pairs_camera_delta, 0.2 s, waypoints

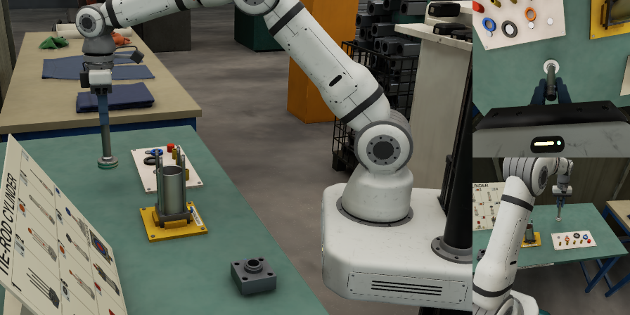R -312 -94 1219, -2 92 38, 23 37 -90, 20. Base. Camera 573, 1 -92 -39

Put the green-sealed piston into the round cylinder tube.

position x=+30 y=-32 z=-43 rotation rx=+0.0 ry=-0.9 rz=-0.4 grip=-10
